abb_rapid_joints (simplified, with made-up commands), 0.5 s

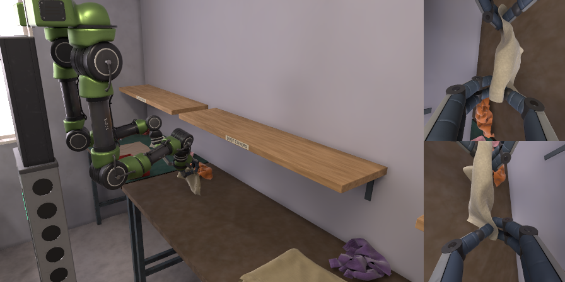R joints -14 -6 108 15 -94 2, 514 -57 968, 67 36 -65, 70 0 72, 0, tips 0 -10 143, 12 3 145, -12 4 144. L joints -13 -6 109 15 -95 1, 515 65 968, 67 -36 -65, -70 0 -71, 0, tips 0 8 143, 12 -9 146, -12 -9 145. Torso joints 762. Base. Camera -201 -1285 1607, 52 79 -33, 83 -55 0
T_ROB_R: MoveAbsJ [-14.0,-5.8,108.2,14.6,-94.4,1.5], v10, fine, tool0;
T_ROB_R: g_MoveTo 0.0;
T_ROB_R: Set_thumb [0.0,-10.1,142.8];
T_ROB_R: Set_index [11.5,3.1,145.0];
T_ROB_R: Set_middle [-11.5,4.1,144.2];
T_ROB_L: MoveAbsJ [-12.8,-5.8,108.5,14.6,-95.2,0.9], v10, fine, tool0;
T_ROB_L: g_MoveTo 0.0;
T_ROB_L: Set_thumb [0.0,7.6,143.4];
T_ROB_L: Set_index [11.5,-9.2,145.7];
T_ROB_L: Set_middle [-11.5,-9.1,145.2];
Set_torso [761.8];
Set_base [0.0,0.0,0.0];

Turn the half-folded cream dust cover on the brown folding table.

T_ROB_R: MoveAbsJ [-16.6,-0.2,103.8,10.7,-101.4,9.2], v50, fine, tool0;
T_ROB_R: Set_thumb [0.0,-3.3,139.9];
T_ROB_R: Set_index [11.5,-3.4,142.4];
T_ROB_R: Set_middle [-11.5,1.3,142.8];
T_ROB_L: MoveAbsJ [-17.0,-7.8,107.0,7.8,-84.2,6.5], v60, fine, tool0;
T_ROB_L: Set_thumb [0.0,0.3,140.0];
T_ROB_L: Set_index [11.5,-1.5,142.6];
T_ROB_L: Set_middle [-11.5,-3.8,143.2];
Set_base [-0.1,0.0,0.0];
